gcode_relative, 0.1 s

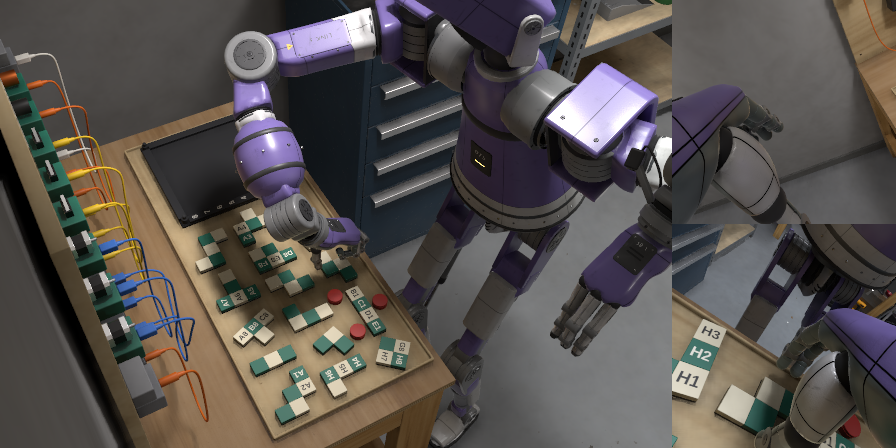R 307 -102 46, 0 0 -100, -98 20 0, 62, tips 15 8 124, 24 85 125, 6 86 125, -10 40 66. L 301 385 433, 0 0 -100, -100 0 0, 96, tips 15 12 123, 21 -106 124, 4 -106 125, -13 -107 122. Base. Camera 914 570 1260, -42 -47 -77, -76 65 2

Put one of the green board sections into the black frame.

T1 G91 G1 X-0.3 Y0.2 Z-5.5 A0.0 B0.0 C0.0 S62.1
